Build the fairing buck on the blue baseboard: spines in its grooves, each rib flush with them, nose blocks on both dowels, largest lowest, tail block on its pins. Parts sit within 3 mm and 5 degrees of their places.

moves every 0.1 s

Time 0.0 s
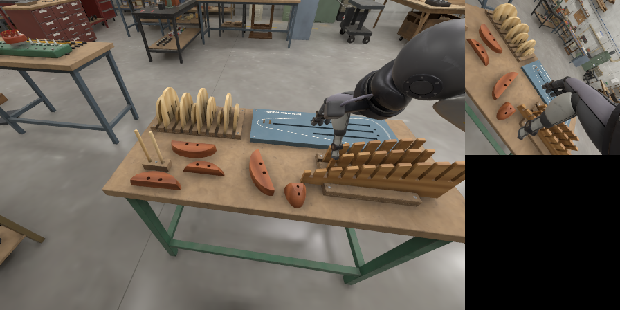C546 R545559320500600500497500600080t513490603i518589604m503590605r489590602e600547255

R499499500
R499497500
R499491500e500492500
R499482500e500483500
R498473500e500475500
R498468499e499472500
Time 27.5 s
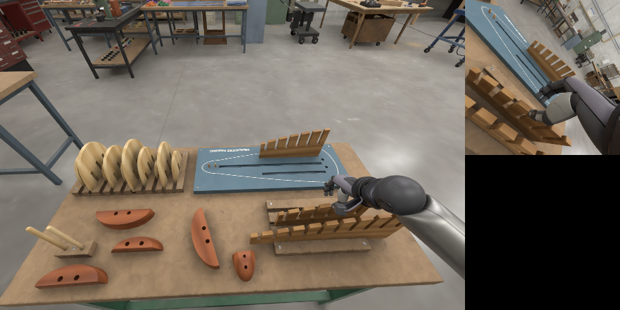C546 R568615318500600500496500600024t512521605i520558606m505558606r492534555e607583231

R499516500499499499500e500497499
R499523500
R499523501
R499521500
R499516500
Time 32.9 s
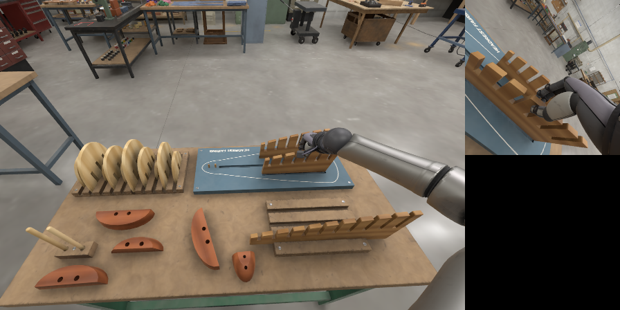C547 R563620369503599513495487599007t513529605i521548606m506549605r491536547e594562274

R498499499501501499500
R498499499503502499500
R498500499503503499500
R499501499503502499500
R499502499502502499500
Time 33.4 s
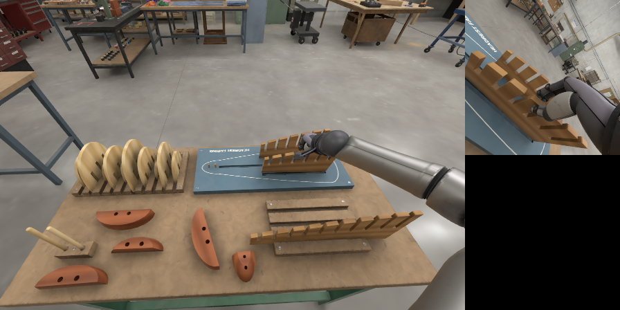C547 R563621369505599517498484599007t514529605i521548606m506549605r491536547e595562274

R499504499
R499504499
R499505499
R499502496
R499501493
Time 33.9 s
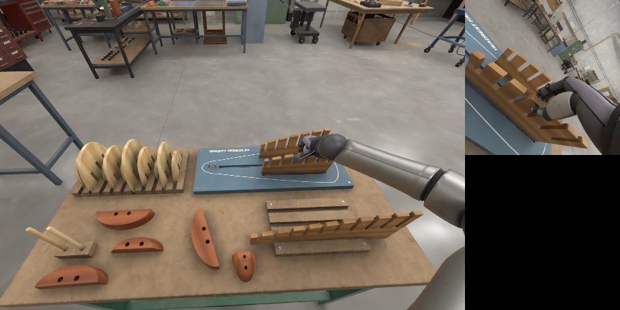C547 R563623369505598517499483599007t514529605i521548606m506549605r491536547e595563274

R499499490
R500499490
R500499496498500500500
R499498503495500500500
R499498509492500499500
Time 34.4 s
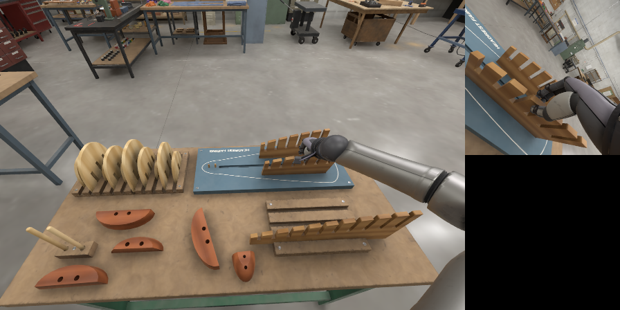C546 R563623367505599514499486599007t513529605i521548606m506549605r491536547e595563273

R498498510492500499500
R499498509494500499500
R500498506496500500500
R501498505497500500500
R501498504
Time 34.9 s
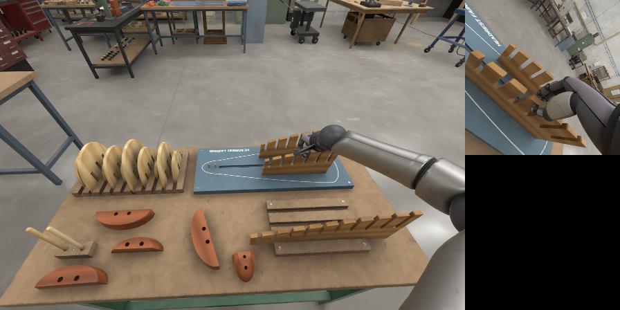C547 R563623371506600506498494600007t513529605i521548606m506549605r491536547e591561278

R502498504498500499500
R502499504498500499500
R500500503
R498501501
R497502500
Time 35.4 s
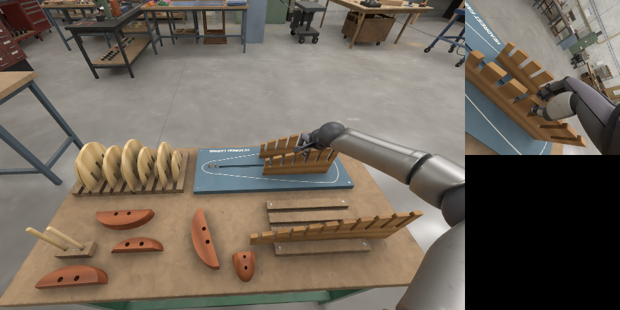C547 R564624372506600503498497600007t513529605i521548606m506549606r491536547e590561280

R497502499
hold
R498500499
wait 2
Rt504518493
Rt503514495i498494498m499493497
Rt501505499i499498499m499497499
Rt500499500i500501500m500501500
Rt500498500i500502500m500502500
Rt500497500i500503500m501503500
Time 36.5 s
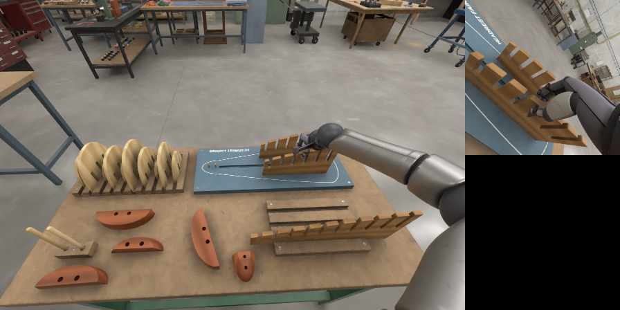C547 R563625372506600503498497600010t513527605i521550606m506550606r491536547e589561280

Rt500496500i500504500m500504500
Rt500494500i500507500m500506500r500499504
Rr500498505
Rt500498499m499503499r500498506
Ri499501499r500499505
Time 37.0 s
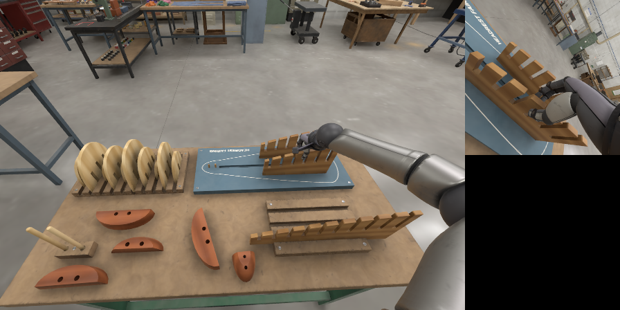C547 R563625372506600503498497600023t513521605i521557606m506557606r492534551e589561280

Rr500500504
Ri499500500
R499498500t499500500
R499488499
R499477499t500499500m500501500
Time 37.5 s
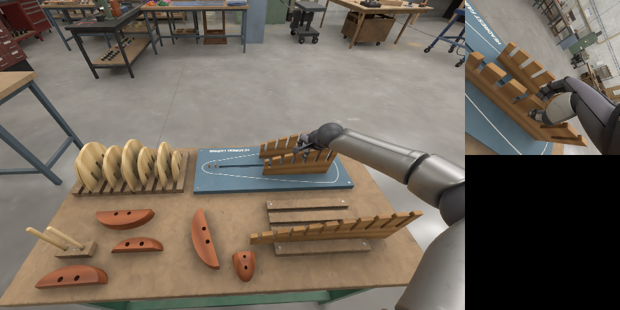C547 R563624372506600503498497600023t513522604i520557606m505557605r492534555e589561280

R499468498
R500466493
R504474477500500501500
R509485459499499501500
R512494445499499502500e532513454
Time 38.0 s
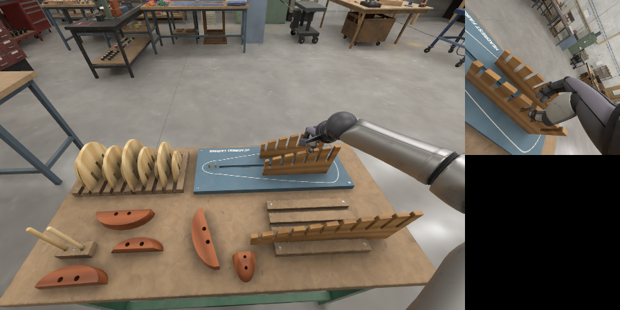C547 R565613366506600503498497600024t513521604i520557606m505558605r492534555e594557273

R512498439
R512499438499499502500
R512499438
R512500439498499501500
R512500439498499501500
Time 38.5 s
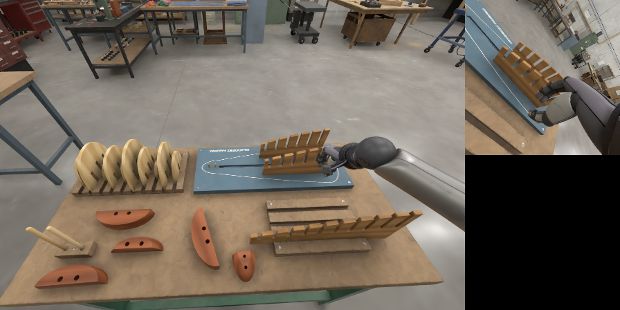C546 R571612340503600503497497600024t513521604i520557606m505558605r492534555e606569249

R512500439498499502500
R512500438
R513500438
R512501441498500501500e486542441
R510507453498500501500
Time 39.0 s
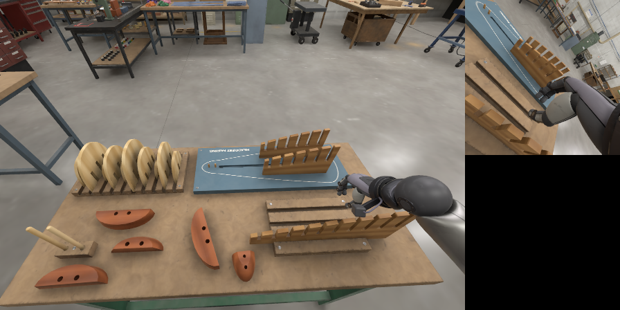C546 R576612314501600502496498600024t513521604i520557606m505558605r492534555e605589224

R506513469
R503512484
R501507494
hold
hold
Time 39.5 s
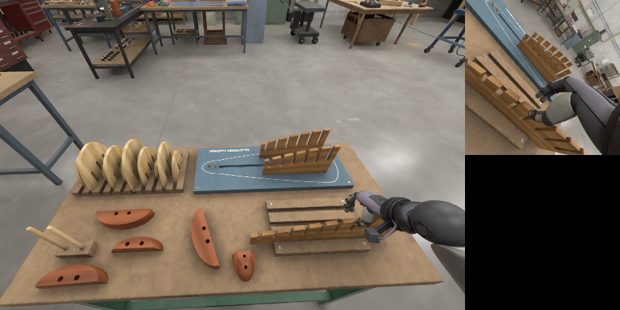C546 R578616306500600500496500600024t513521604i520557606m505558605r492534555e601594215

hold
hold
hold
R499500501
R499500502
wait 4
R499508500500499500500
